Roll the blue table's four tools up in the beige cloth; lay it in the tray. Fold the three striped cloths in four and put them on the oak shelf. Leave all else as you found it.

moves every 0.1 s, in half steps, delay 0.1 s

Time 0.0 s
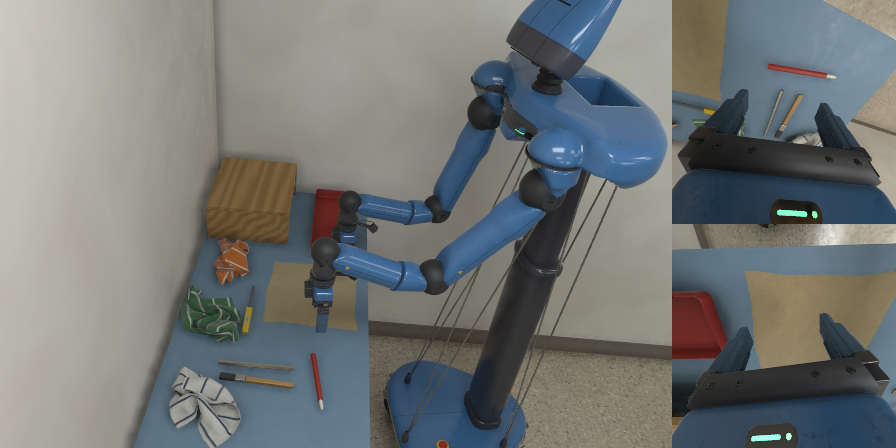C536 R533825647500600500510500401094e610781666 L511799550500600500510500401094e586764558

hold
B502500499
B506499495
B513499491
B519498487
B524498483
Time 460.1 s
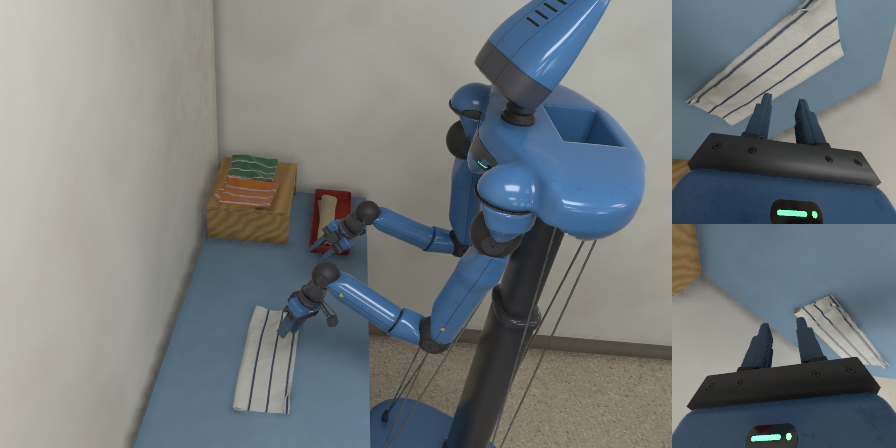C536 R509804626438578504558549435035e622781622 L488812549460592498435470430034e583780522

R503478532486518496500 L492488557510478485500
R503478532484518496500 L492490557511478486500
R503478532484518496500 L494490556509476487500
R505478530486518496500 L494492556509476487500
R504480528486520496500 L493494554511478486500
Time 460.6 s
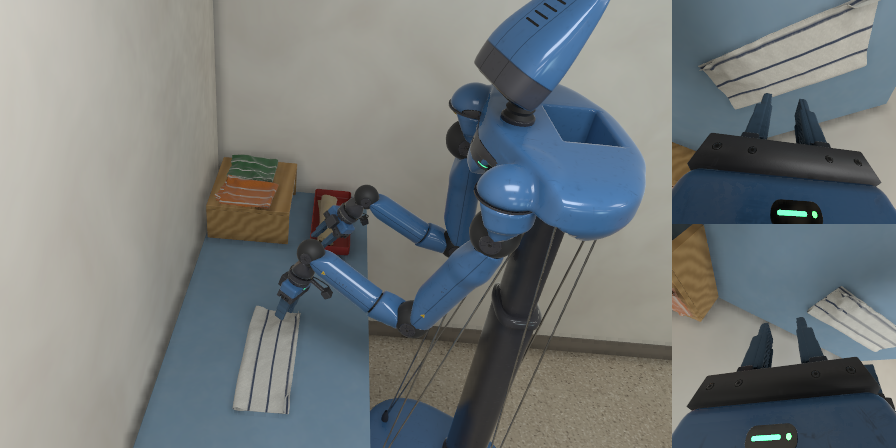C536 R510797636442581503545535418035e615782620 L485808566475597498451486414034e567774532

R504482528487520498500 L495496554511478486500
R504484526487516498500 L494498552505480488500
R501484525489514499500 L492500552500484492500
R501484525492516500500 L493500554498486494500
R501484525489516499500 L495498554498484494500
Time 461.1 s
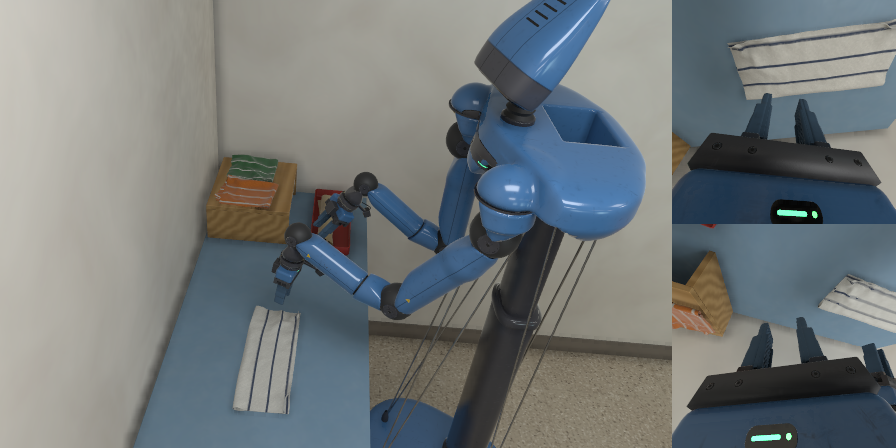C536 R510793643444583503532525409035e610782621 L484808579485599499466494406034e559768540

R502484522489514499500 L494498552498484492500
R502486522492514500500 L494498552498486492500
R502486520492516500500 L493500554498486492500
R502488520489516499500 L493500554498484492500
R502490520489514499500 L495498554500484494500
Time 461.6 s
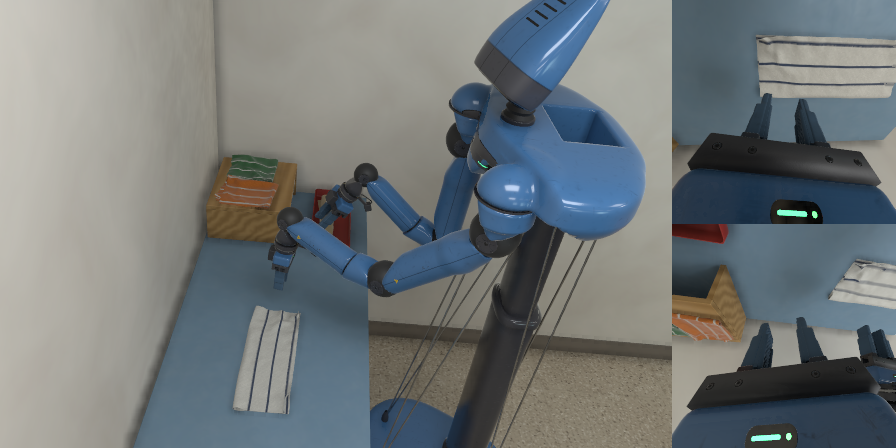C536 R511789649445583503518516403035e606782622 L482808594492600495480493402034e551758551

R501490518492514500500 L496498551500486494500
R501494510496508499500 L498498530499492496500
R501498504 L500498508
R500500500500500500500
R501498498
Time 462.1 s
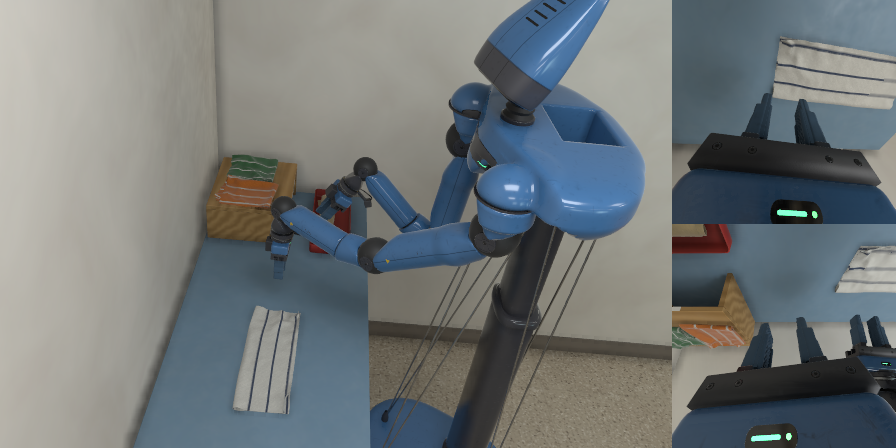C536 R511787653446584503509510401035e603782624 L481808604498600493489493401034e545748559

hold
hold
R500504500 L500502500
R500514500e500514500 L500512500e500514500
R500526500e498528501 L500526500e500530500
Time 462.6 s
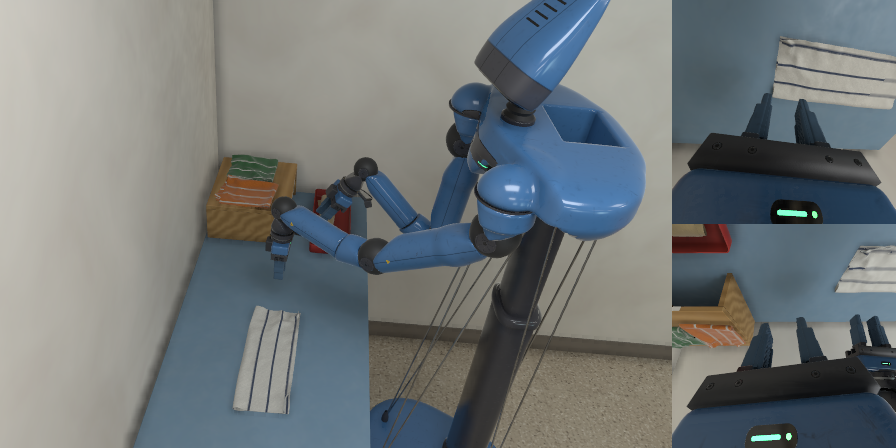C536 R511787653445584503509510401035e604782623 L481808604497600493489493401034e545748558

R500538500e500538500 L500540500e500540500
R500548500e504540499 L500548500e500540500
R500552500e507540496 L500550500e500540500
R500544500e504540499 L500544500e500540500
R500538500e500540500 L500538500e500542500
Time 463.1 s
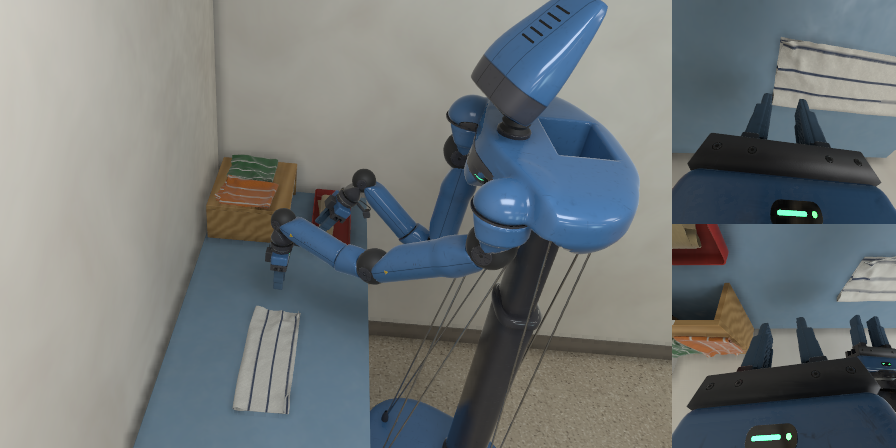C536 R511799653446584503509510401035e605792623 L481820604497600493489493401034e545758558

R500536500e498540501 L500536500e500542500
R500536500e498540501 L500538500e500542500
R500538500e500540500 L500540500e500542500
R500540500e500540500 L500540500e500542500
R500540500e500540500 L500538500e500542500
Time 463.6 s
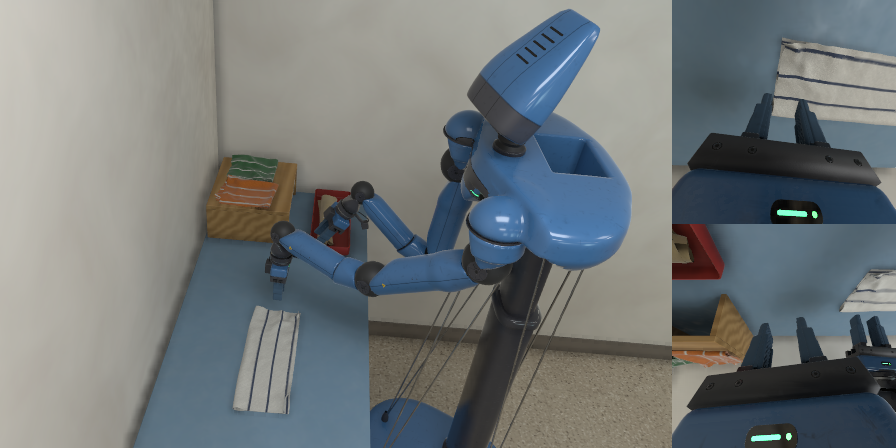C536 R511810653445584503509510401035e604804623 L481831604497600493489493401034e545769558

R502538499e500540500 L500538500e500542500
R502532499e496540501 L500534500e500542500
R500522500e493534504 L500522500e502536499
hold
hold
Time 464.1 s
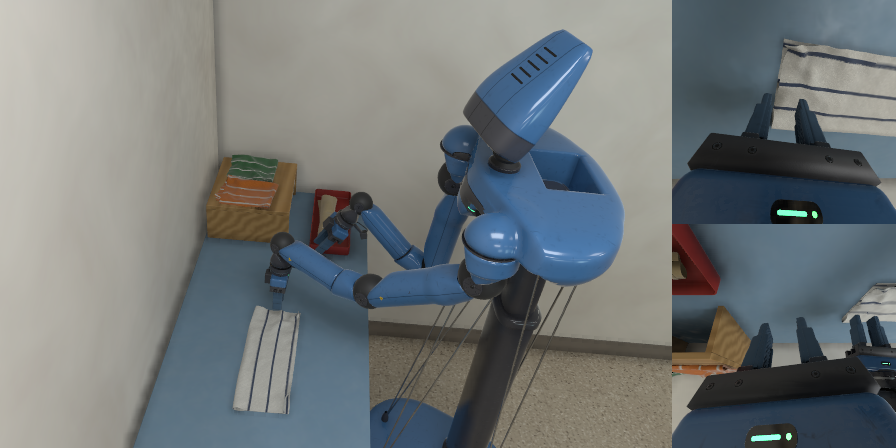C536 R511819653445584503509510401035e603815624 L481840604497600493489493401034e545781558

hold
hold
hold
L499510498
L499518498
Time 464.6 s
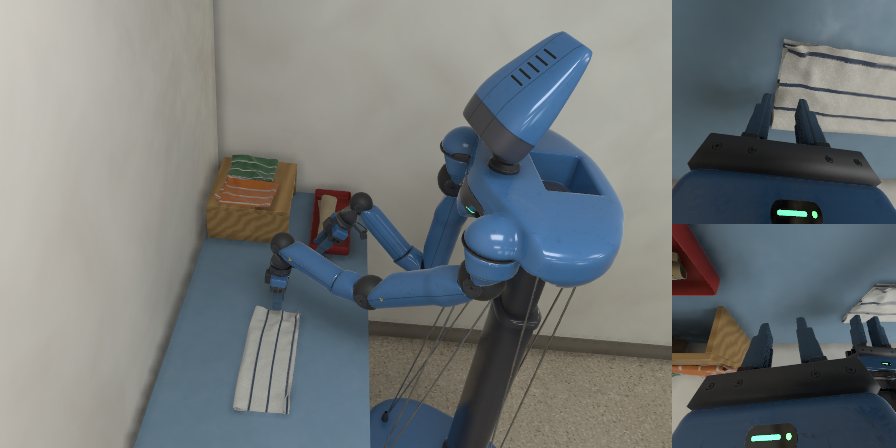C536 R511819653445584503509510401035e603815624 L481840604497600493489493401034e545781558

L499520498
L499518498
L499518496
L499518498
hold
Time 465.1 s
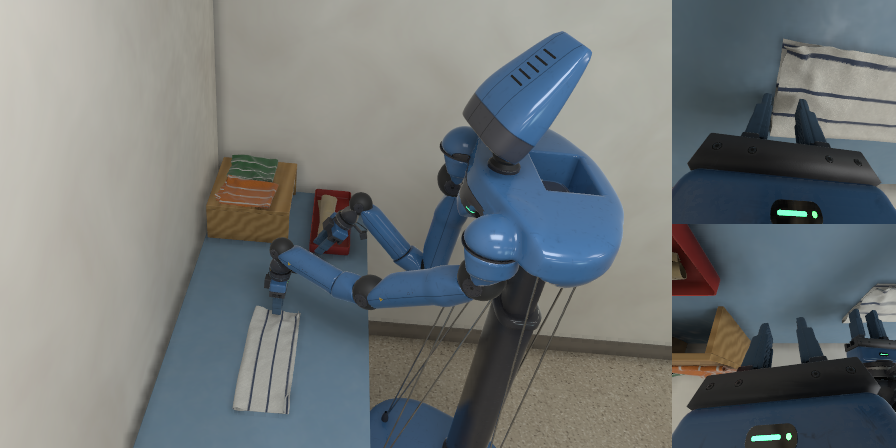C536 R511819653445584503509510401035e603815624 L480846604497600493489493401034e545780558

L500502500
hold
hold
L500506500
L500510500
L500512500
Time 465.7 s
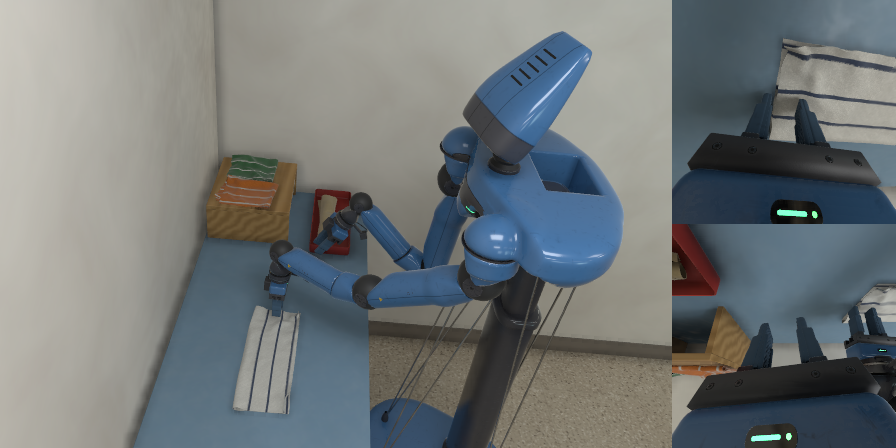C536 R511819653445584503509510401035e603815624 L480848604497600493489493401034e544780559

L500512500
L500512500
L500512500
hold
hold
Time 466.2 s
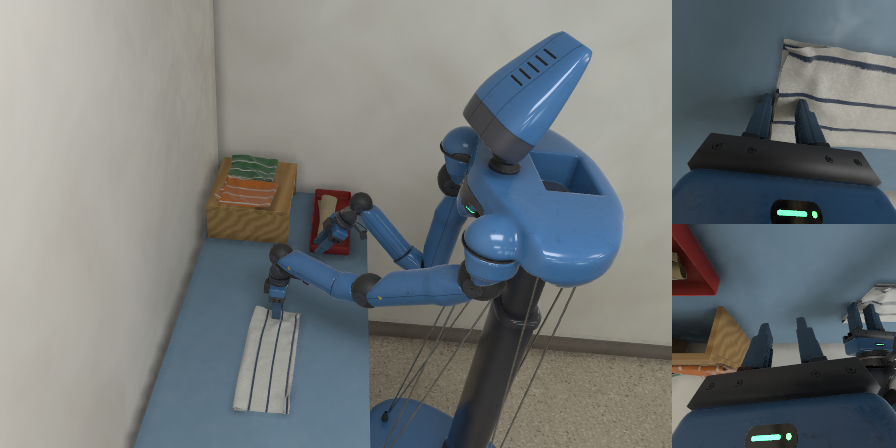C536 R511819653445584503509510401035e603815624 L480850604497600494489493401034e544779559

hold
L500508500498498501496
L499508498498498501493
L499508498498500501500
L499508496
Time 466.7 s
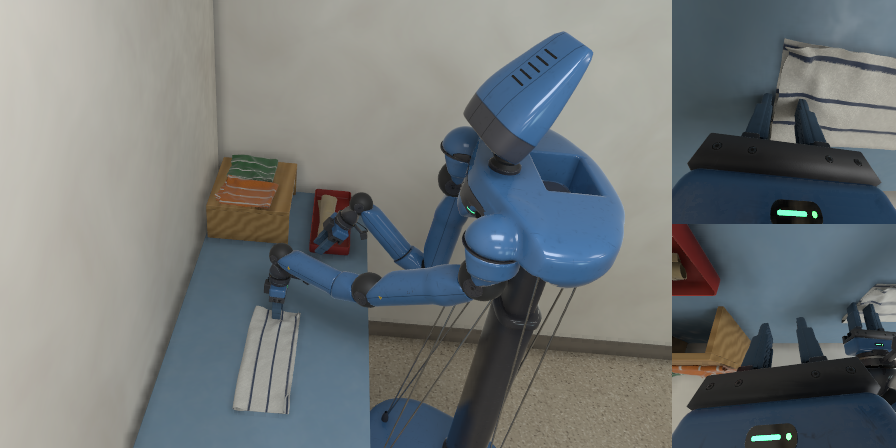C536 R511819653445584503509510401035e603815624 L480850604497600493490493401034e544779559

L500506492496500501495
L499506490496500501493
L500506487496500499494
L500506487494500500493
L499506490
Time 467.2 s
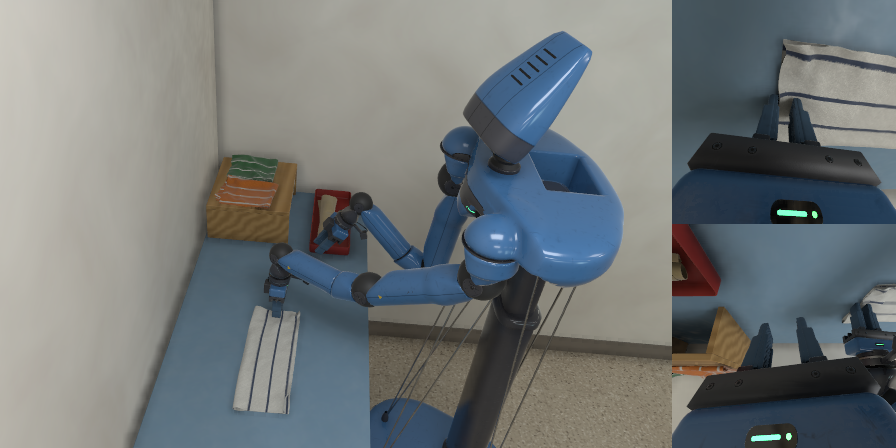C536 R511819653445584503509510401035e603815624 L480850603497600492489492401019e544779559

L500506492494500502496
L501506489492500500500
L502506491492500500497
L502506491492500500500
L502506493492500500497
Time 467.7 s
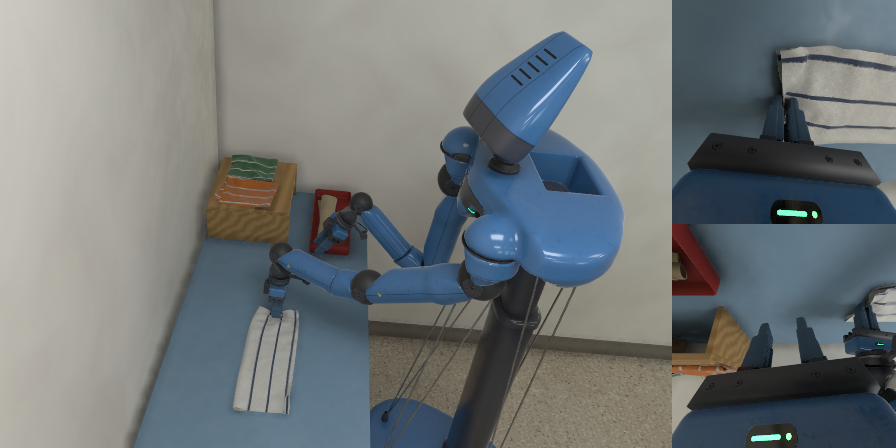C536 R511819653445584503509510401035e603815624 L480850602497599487490487401009e543777560

L502506491492500500500
L502508493494500500497
hold
hold
hold
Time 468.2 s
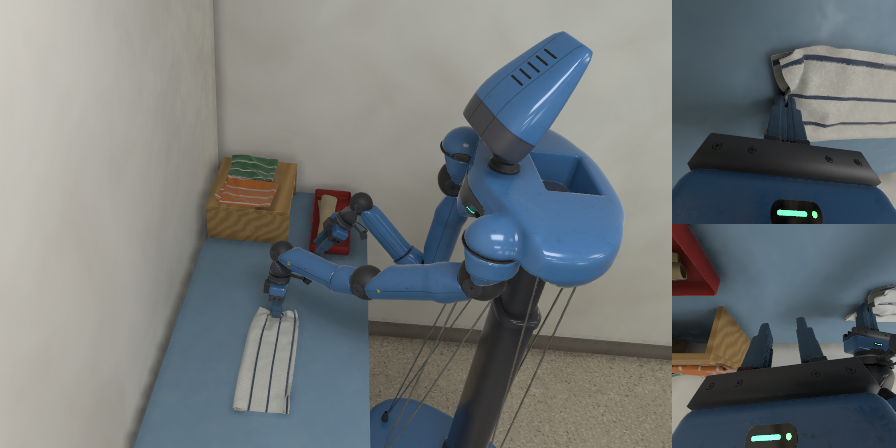C536 R511819653445584503509510401035e603815624 L480850601496598482490481402003e543775562

hold
L503508495
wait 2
L500496494500500500500
L502484493501500502500
L500474494501500504500
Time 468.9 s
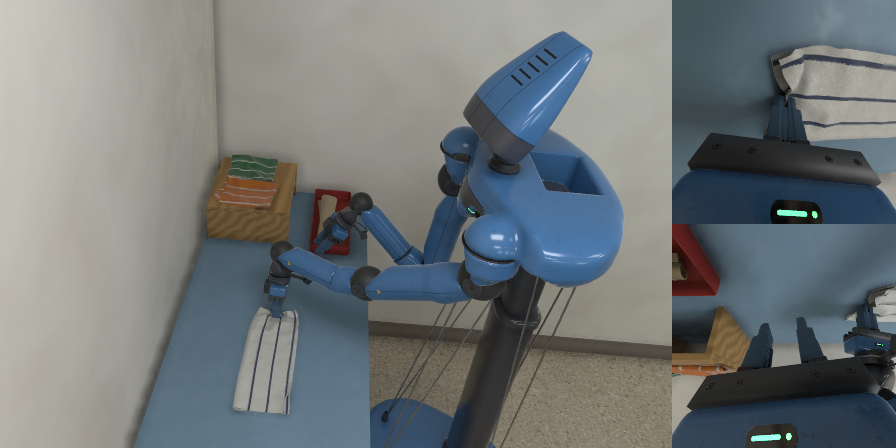C536 R511820653445584503509510401035e603815624 L480849600495598482490482402003e544778561

L500470494502502506500
L501472489502500506500
L500474487502498506500
L500474485500500506500
L500476485500500506500
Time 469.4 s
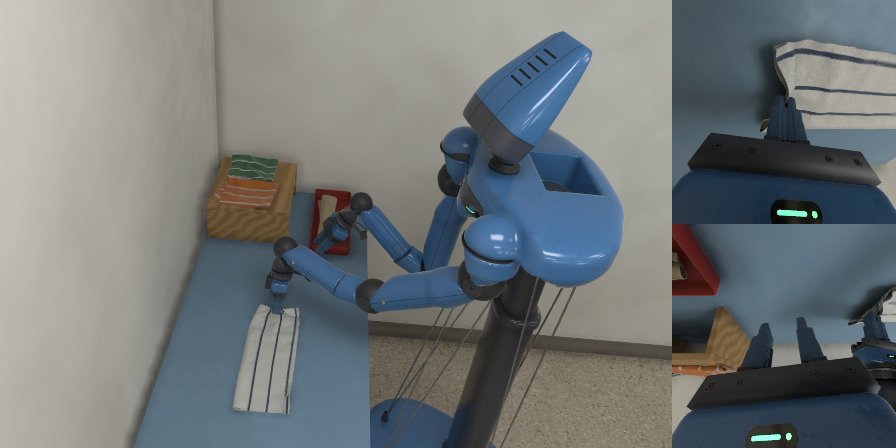C536 R511819653445584503509510401035e603815624 L480842598491598484491483402003e548784557

L499486490
L501496496
hold
hold
hold
L500484487503500503500
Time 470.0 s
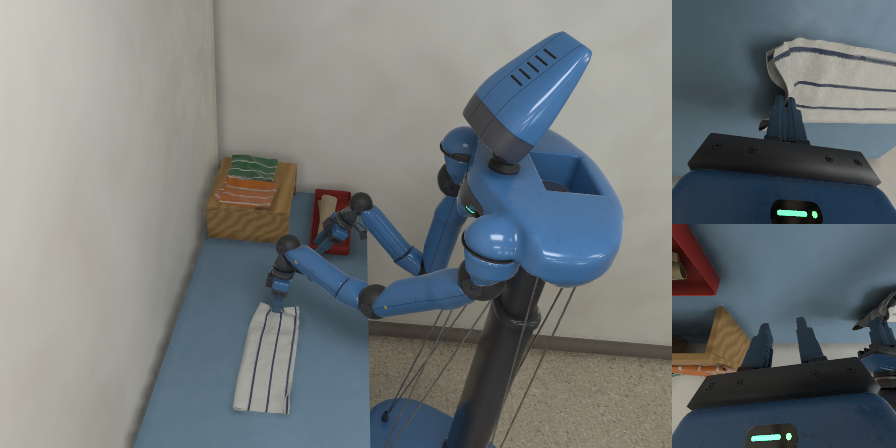C536 R511819653445584503509510401035e603815624 L480839596488598484491483402003e549787556

L498470473504498505500
L498466465504498505500
L498468465506500505500
L500474465506500505500
L498476465504498505500
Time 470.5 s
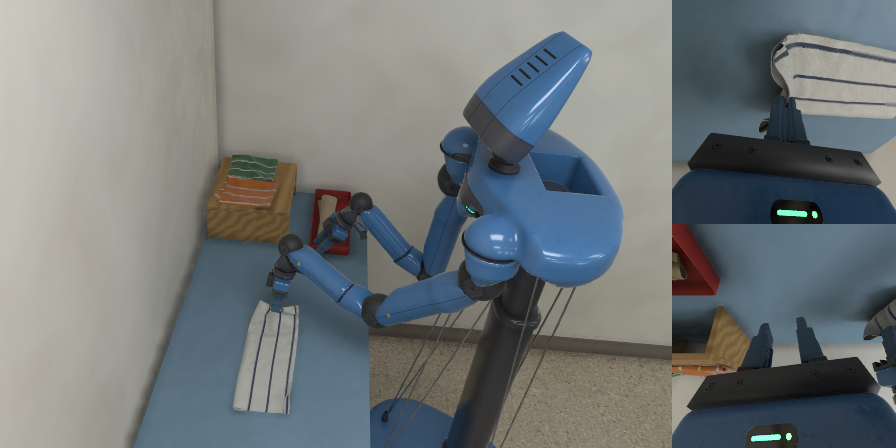C536 R511819653445584503509510401035e603815624 L479831588484598488492487401003e552793549

L498478463506498505500
L499482463509500502500
L497484461511500501500
L497484461511498501500
L499484461513498500500
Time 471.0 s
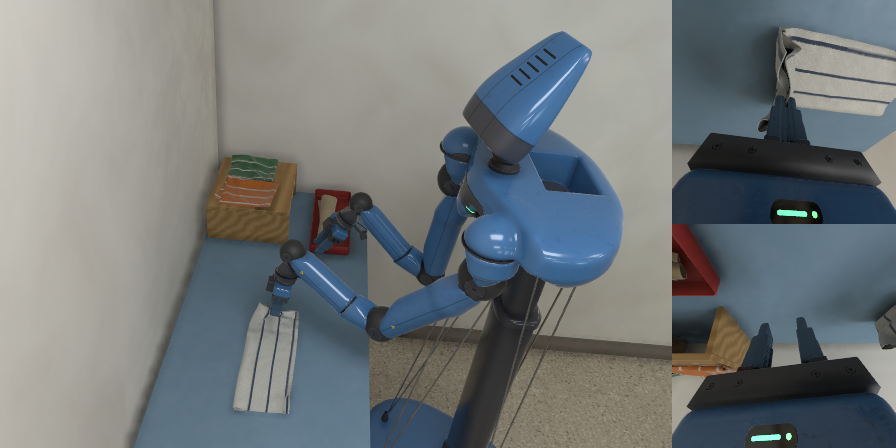C536 R511819653445584503509510401035e603815624 L479826579481598495493493400003e554797543

L498486459511500501500
L496486459511500503500
L498488459511500501500
L498490457511498501500
L497492455511498501500
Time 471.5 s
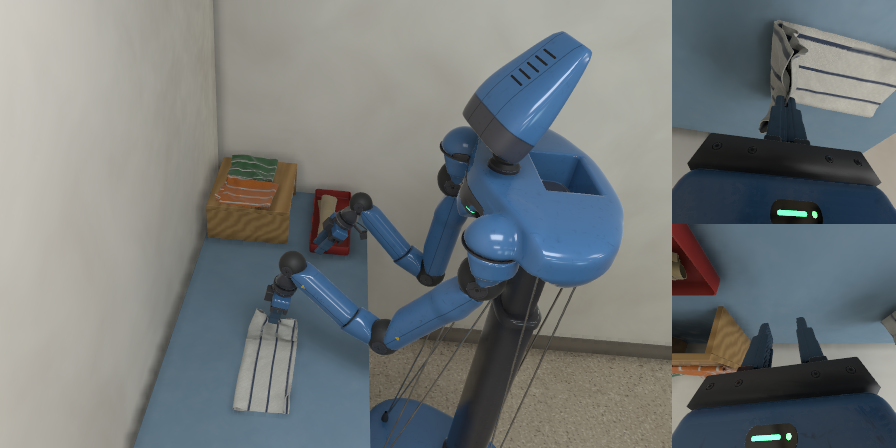C536 R511819653445584503509510401035e603815624 L478822568479598505494504400003e556800535

L498494457511500501500
L498496459513500500500
L498498457515500500500
L498502457516500497500
L498506457515500495500
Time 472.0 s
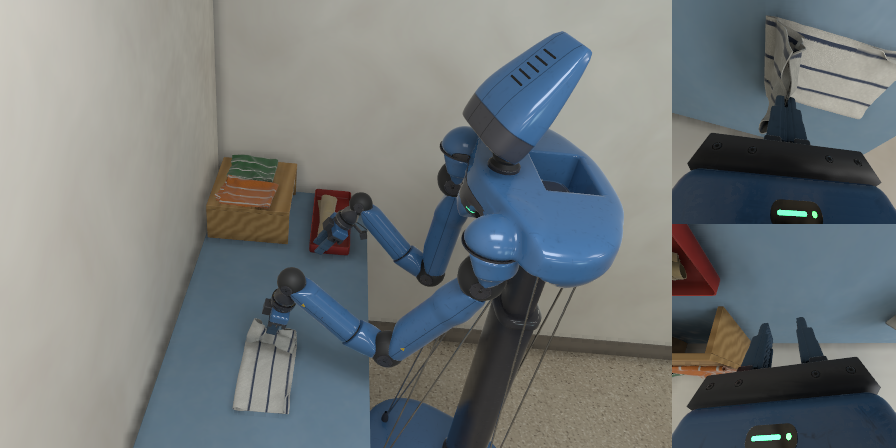C536 R511819653445584503509510401035e603815624 L477821555479596517494516401003e557803527

L497508455515500495500
L497510455515502495500
L497512455515502495500
L496514457515500495500
L496514459517500495500
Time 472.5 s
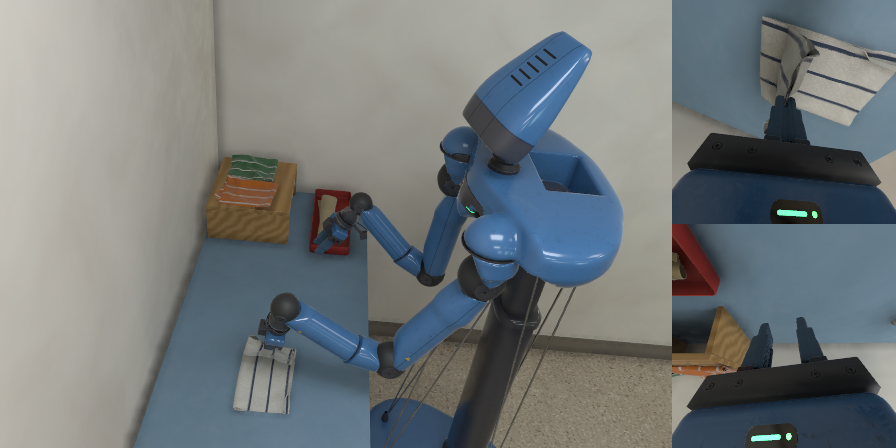C536 R511819653445584503509510401035e603815624 L477823543483593531494531405003e558804518

L497514461518500497500
L497514461516500497500
L499516463513502496500
L498518465511504495500
L499520469511502495500
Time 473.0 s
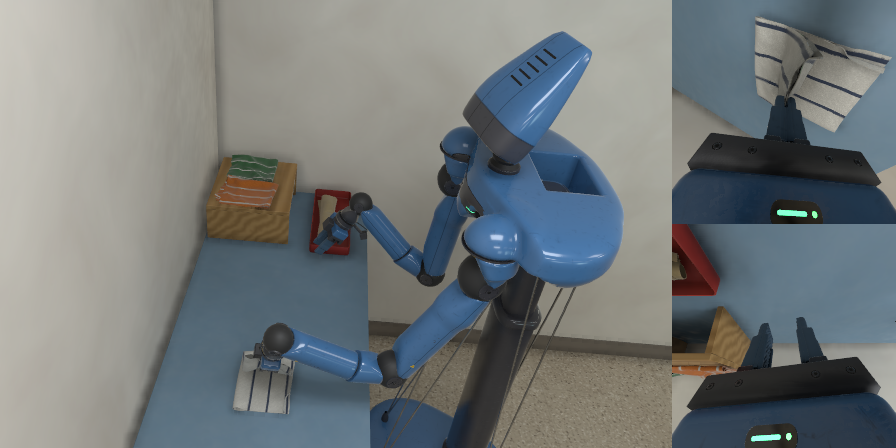C536 R511819653445584503509510401035e603815624 L476828531488588547495546412003e558804510

L499522469511502495500
L497524470510502497500
L498526471510502497500
L500528473511502495500
L500528477511502495500
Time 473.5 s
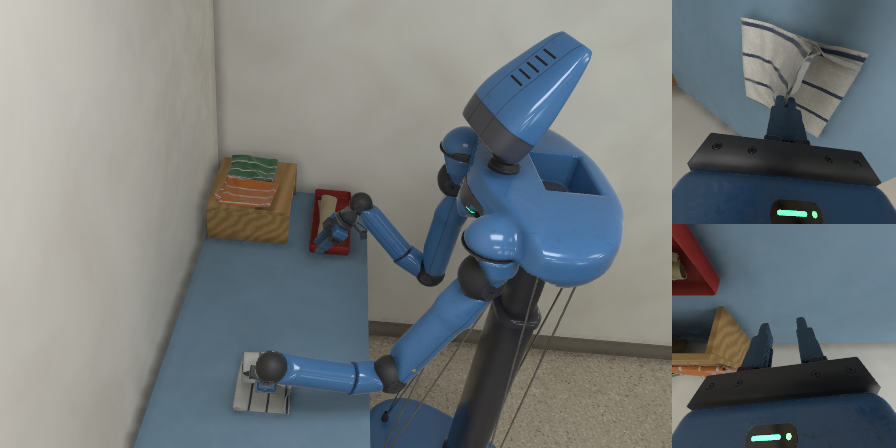C536 R511819653445584503509510401035e603815624 L475835523492583556495555417003e556803505

L500516485
hold
hold
L501500502
hold
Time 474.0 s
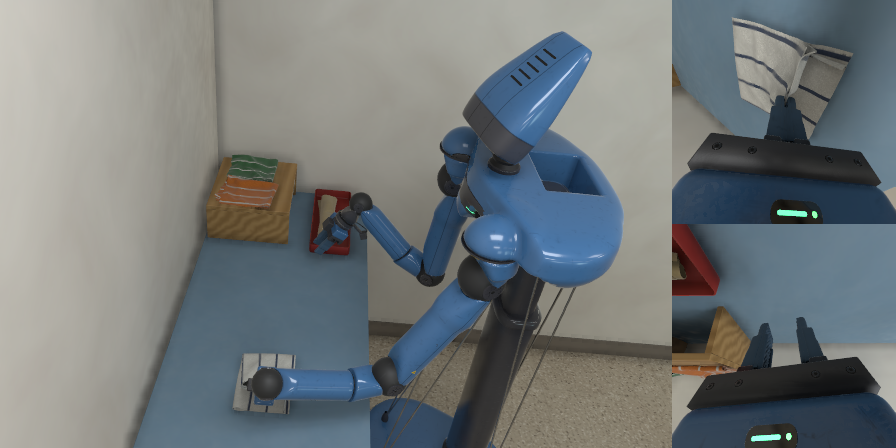C536 R511819653445584503509510401035e603815624 L475838520494581559496559419003e556802504

hold
L498506494504500499500
L499512488508500500500
L499514484510500499500
L499516484510500499500
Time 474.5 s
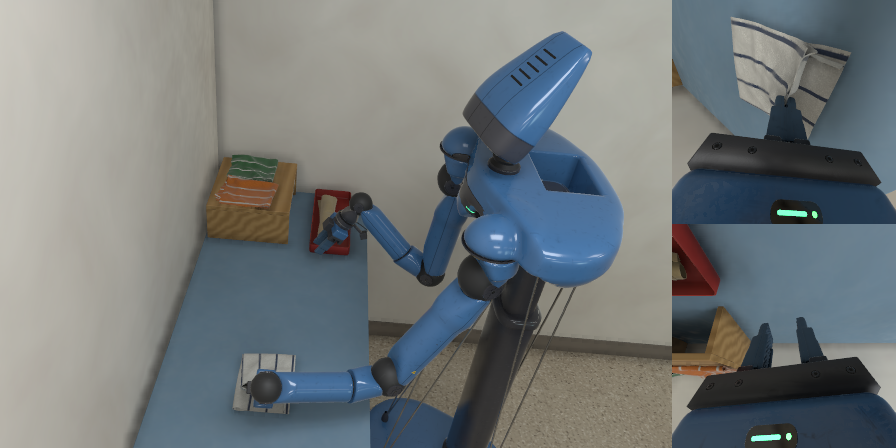C536 R511819653445584503509510401035e603815624 L475840519495579561496561421003e555802503

L498516486508500500500
L498516486508498500500
L497514484510498499500
L500514485508500498500
L500508492504500499500
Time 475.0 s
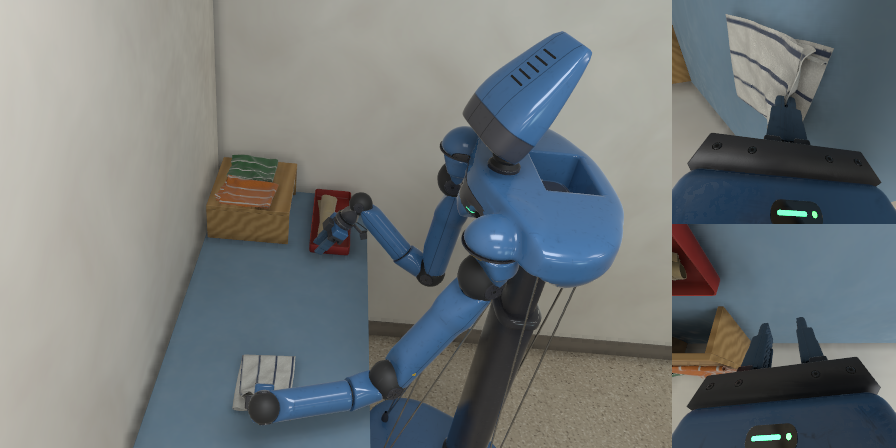C536 R511819653445584503509510401035e603815624 L474844515495573568497568427003e554800499

L499502496
hold
hold
L502498508500500500510
L503496516500500500521
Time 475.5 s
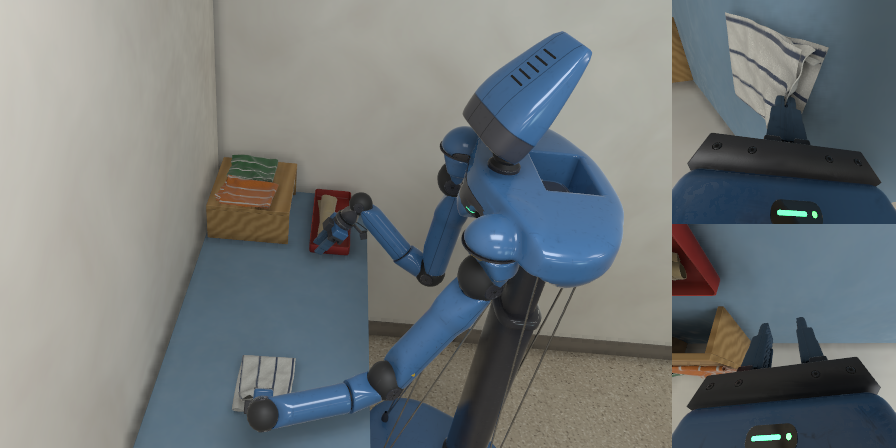C536 R511819653445584503509510401035e603815624 L474845513495572569498569428003e553800498

L500492515
L500490508500500500526
L501490504
L501490502
L500488494
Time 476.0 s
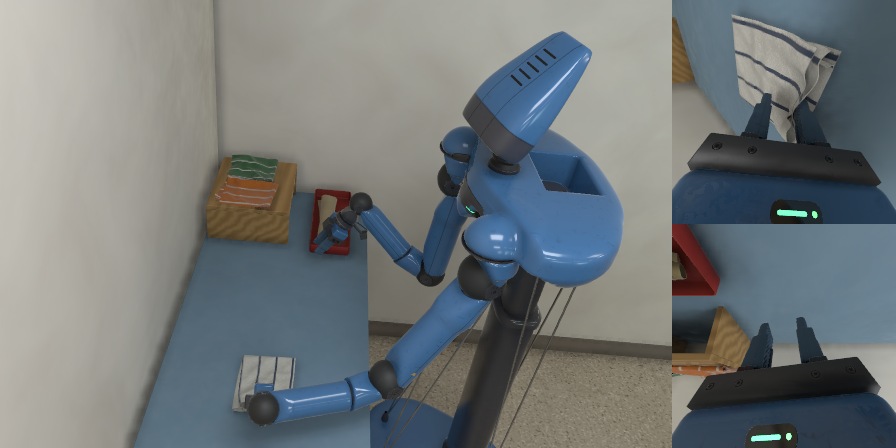C536 R511819653445584503509510401035e603815624 L475844516495572569498569428035e554800500

R499500498 L500486485
R497502490496502493500 L499482475
R493502477494504487500 L499480469
R486502460495504485500 L498480465
R479504444495502483500 L496482464
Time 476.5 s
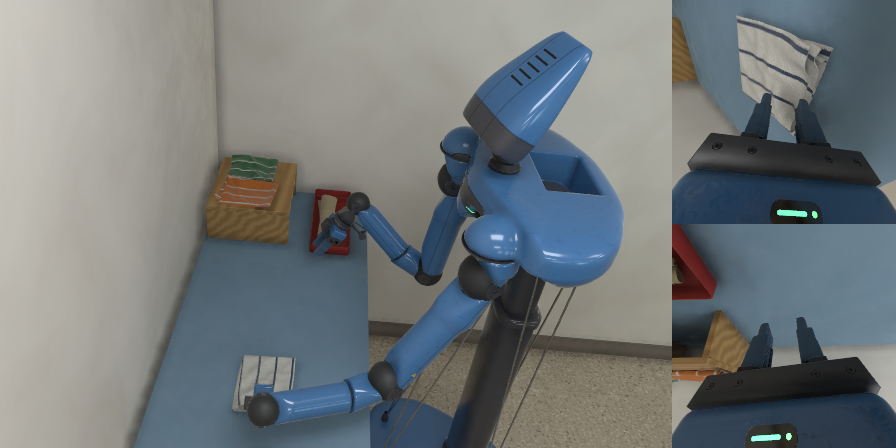C536 R510820651449586502508507401035e601815625 L475839511495572569497569428035e553799497

R471506429493502483500 L498482463493498504500
R468506420493504483500 L499482463486494510500
R467506416495504483500 L503482460483494511500
R466506414493502483500 L504482457483494511500
R467508416493502483500 L505480459483494511500
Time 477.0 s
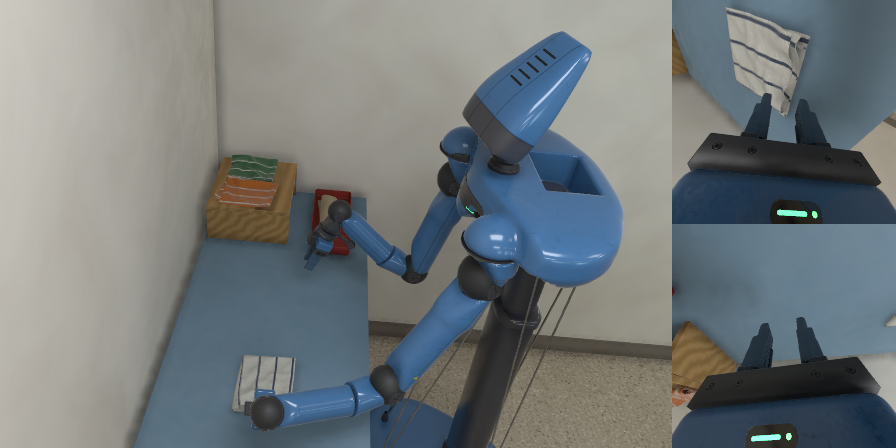C536 R502822631464593499505501400035e588813624 L474834501489577562496562422035e554799495

R469508422494502485500 L508480462483492511500
R470510426494502487500 L510480470483492511500
R470512427494502487500 L512478478483494511500
R473514429494502487500 L514478483481494514500
R473514429494502487500 L513476488480494518500
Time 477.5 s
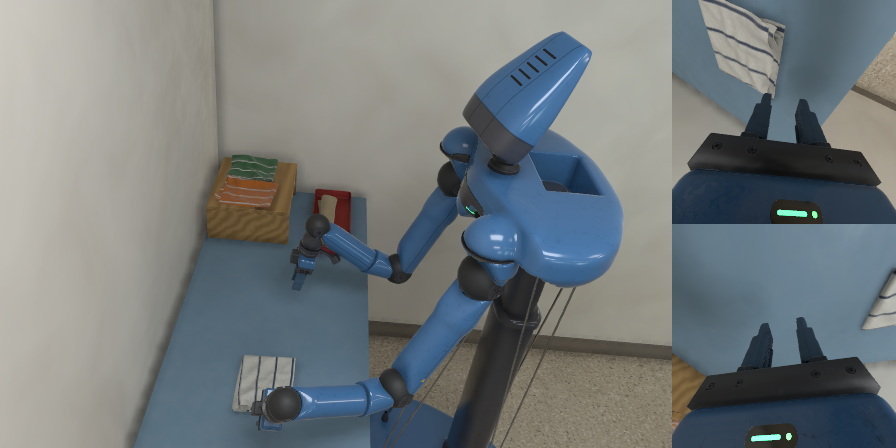C536 R493825609478597495503495400035e574809619 L476829491476585547495548412035e560803495

R475516428494504487500 L516476491478496519500
R475518428494504487500 L520476490478496519500
R474520426494502487500 L522476491478494519500
R472522427494502487500 L524476491480494516500
R472524427496502487500 L527474492480494516500
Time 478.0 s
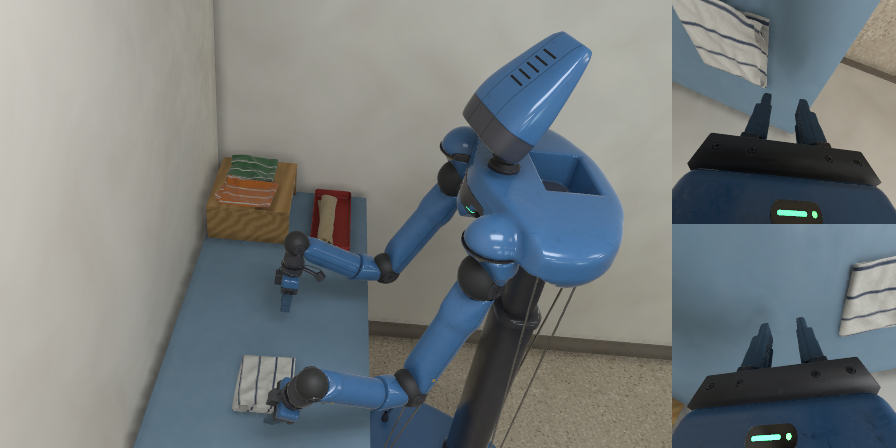C536 R486830589491599490499490400035e563803611 L481822488458586528494528404035e571809501

R475524430496502487500 L525474493480494516500
R485514456 L515484495487498512500
hold
R500500500498500501500
hold
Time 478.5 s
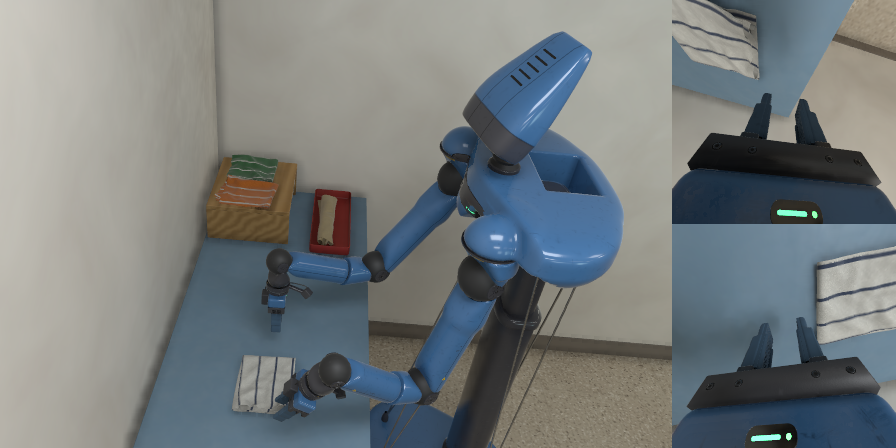C536 R481834575500599488496488401035e555797605 L486817486447584514494513401035e579812505

hold
R493508471500500500503
R489518443502502501506
R489520434
R489520443502502499503
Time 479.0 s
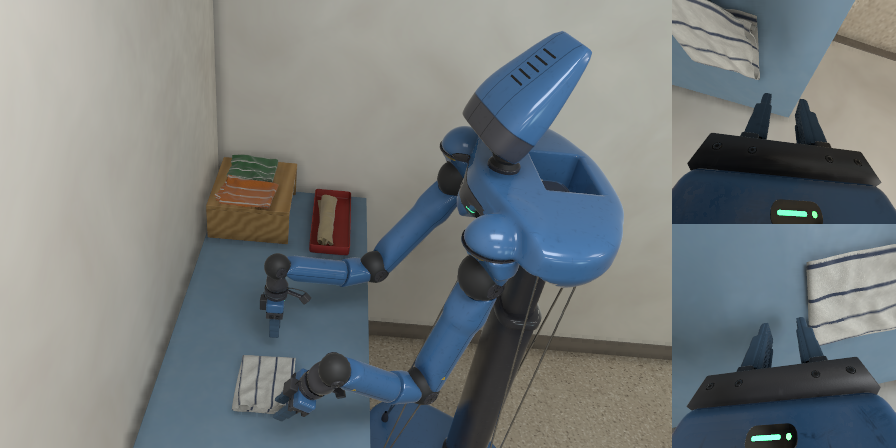C536 R479837569500599488496488401041e553795602 L486817487447584514494514401035e579812505

R491520455502502499500
R494520464
R496520472501500502500
R495518476
R497520482
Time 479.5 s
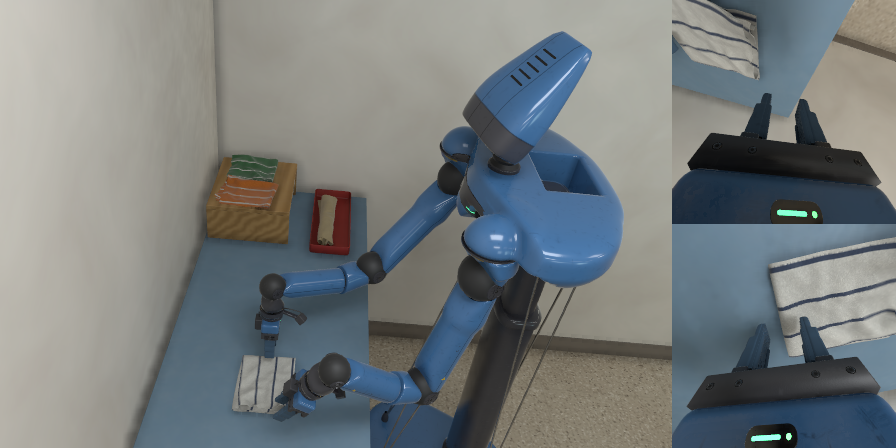C536 R477842556500600490494490401044e550790596 L486817487447584514494514401035e579812505

R499518488
R500516494
R499512498
R500512500
R501512502
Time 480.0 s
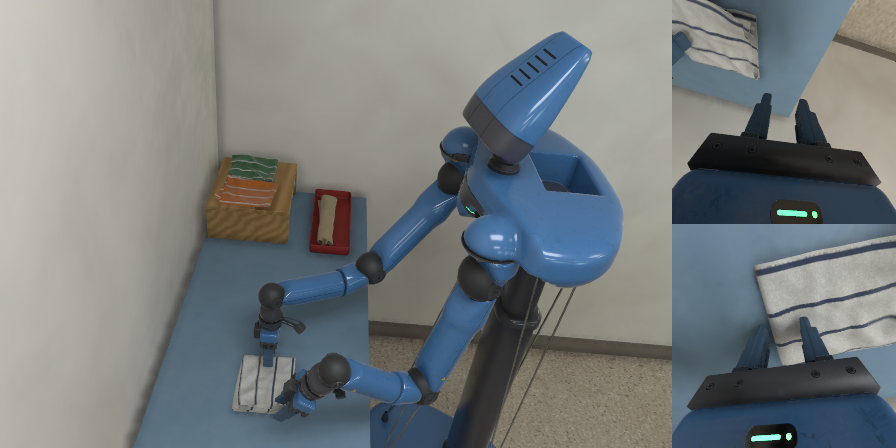C536 R477848553499600490495490401044e549789594 L486817487447584515494514401035e579812505

R501512502
R500512500
hold
hold
L500500500
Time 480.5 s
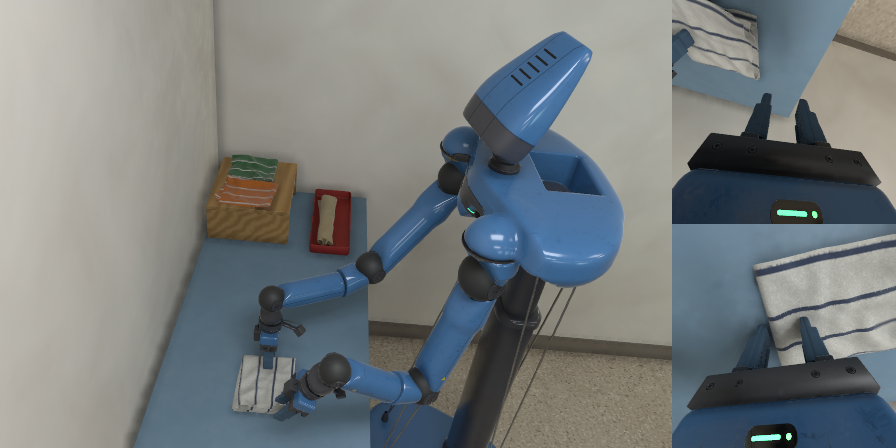C536 R477850553499600490494490401044e549788594 L486817487447584515494514401035e579812505

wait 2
R500504500500500500496
R499504498498500501493
R499502496
R500504494496500499500
hold
R500502492496500501493
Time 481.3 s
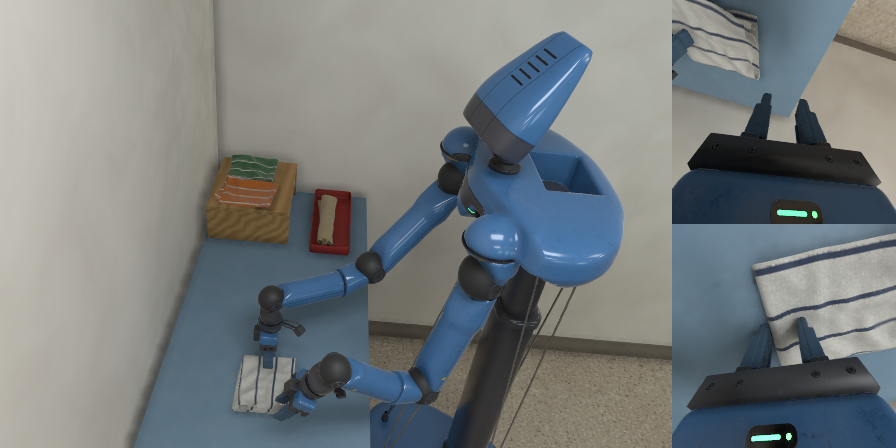C536 R477850553500599489494489401037e549788594 L486817487447584515494514401035e579812505

R499502490494500502500
R500502492494500500493
R500502494494500500500
R500502494494500500493
R500502492494500500500
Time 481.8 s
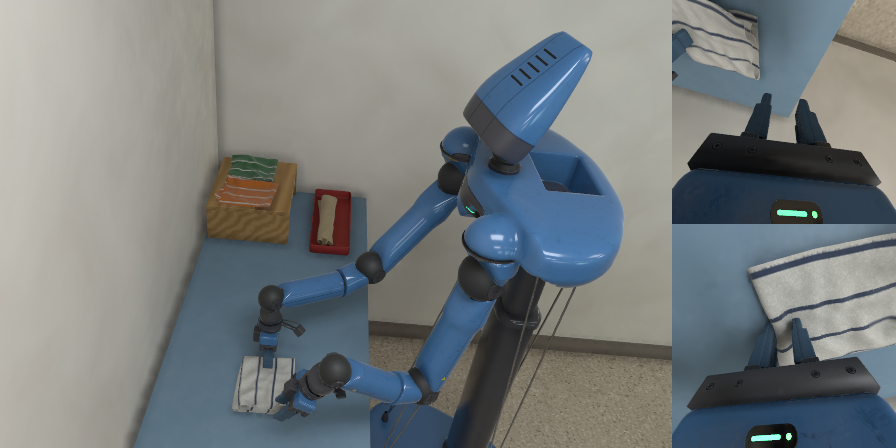C536 R477850552499599485494485401018e549789594 L486817487447584515494514401035e579812505

R500502492492500502495
R500502494492498500500
R500502494492498500496
R500502494492500500500
R501502496496502499496
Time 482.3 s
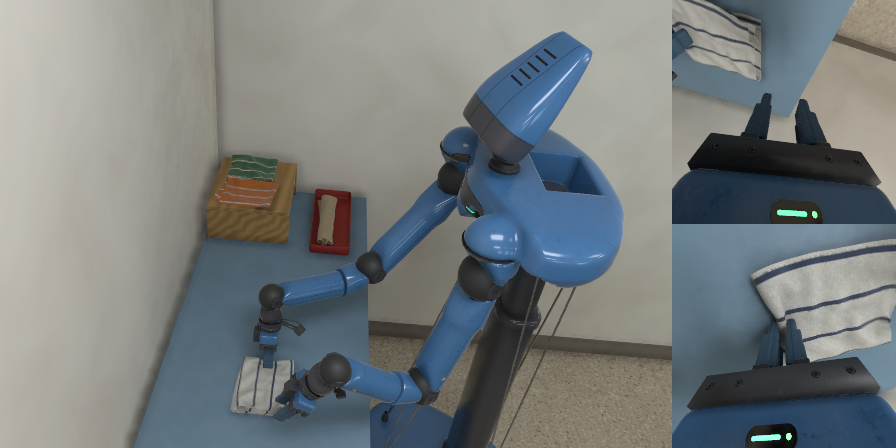C536 R477850550499598479495479402011e550790596 L486817487447584515494514401035e579812505

R500502494498500501500
R500502494
hold
R499502498500500500497
R499502498
R499502498500502500497
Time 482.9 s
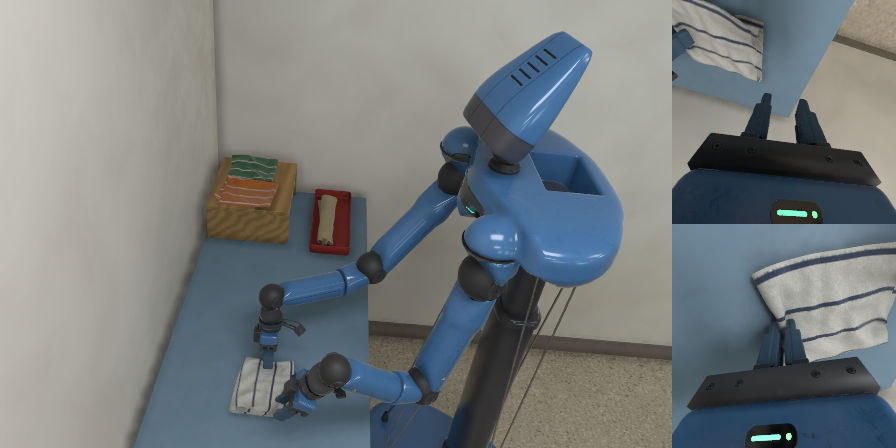C536 R477850549499597477495477403010e550790596 L486817487447584515494514401035e579812505

R499502498500502500497
R499502498500500500497
R499502498500500500497
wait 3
R501490496498500501500
R500478494496500501500
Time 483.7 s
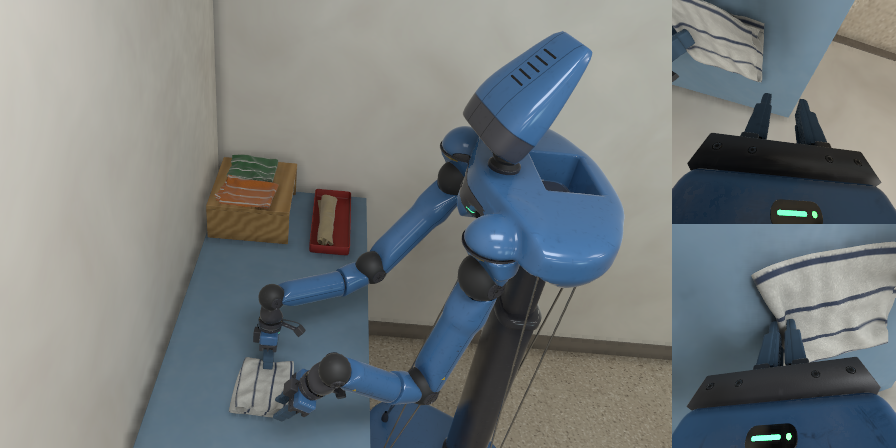C536 R476850549499597478494478403010e550790595 L486817487447584515494514401035e579812505

R500470494494500500497
R500466494494500500497
R499462490494500500497
R498460486492500500500
R497456482490500501500
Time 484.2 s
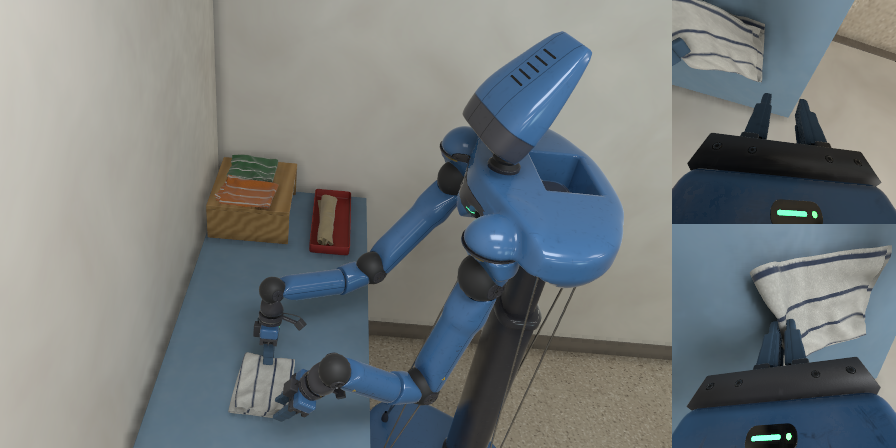C536 R476841546498596472495472404010e550790596 L486817487447584515494514401035e579812505

R499452482490500501497
R498450480490500501500
R498450480487500500497
R498450480487504500500
R497450482488508501497
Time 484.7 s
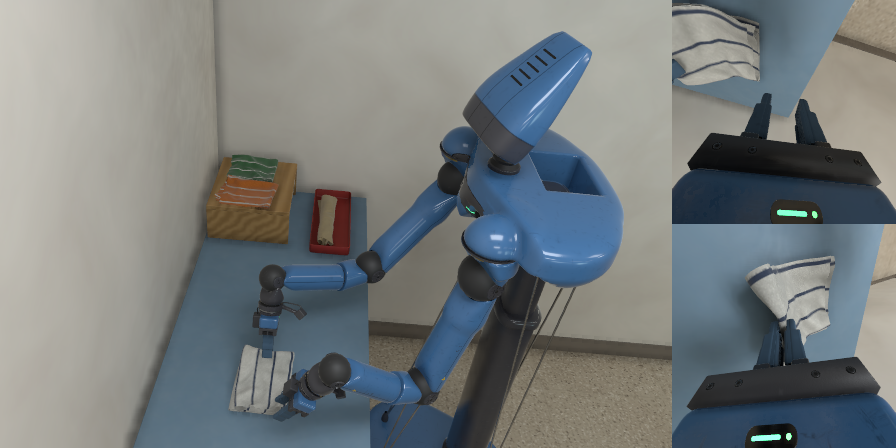C536 R476828541498592462494462408009e549789595 L486817487447584515494514401035e579812505

R496448480486508502500
R496448480486508502500
R496446480486510502500
R495448483486510502500
R494450487486508502500
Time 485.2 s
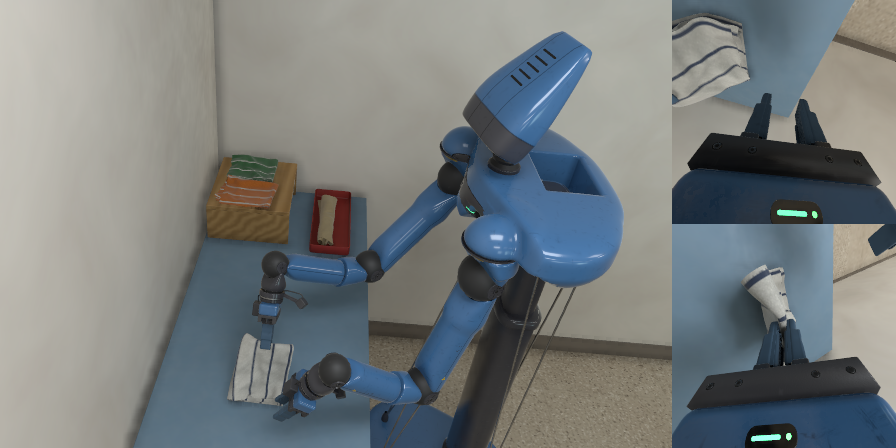C536 R475813535492587451487450414010e548788595 L486817487447584515494514401035e579812505

R495452491486508502500
R496454499486512502500
R493456506487516504500
R492456515489518505500
R492456521488518503500
